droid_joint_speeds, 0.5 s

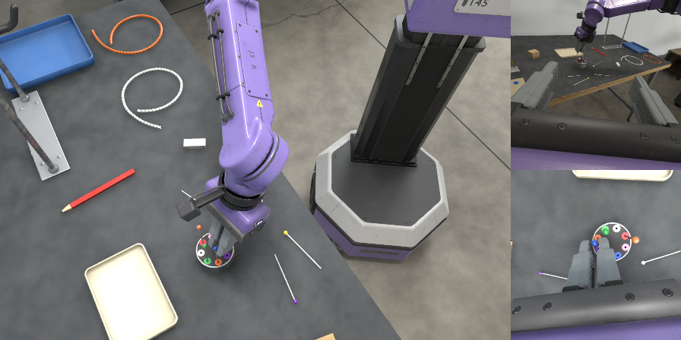R joints 119 62 44 84 67 72 43, 589 -490 107, 27 -23 -93, -65 -76 0, 11. L joints 123 37 38 98 63 -62 69, 520 26 274, 0 -100 -7, -100 0 -1, 94. Torso joints 776. Camera 845 -414 785, -51 -4 -86, -10 100 1

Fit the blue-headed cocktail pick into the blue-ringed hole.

[0.11, 0.01, 0.00, 0.02, 0.00, 0.11, -0.07, 1.00, 0.00, 0.00, 0.00, 0.00, 0.00, 0.00, 0.00, 0.00, 0.000]
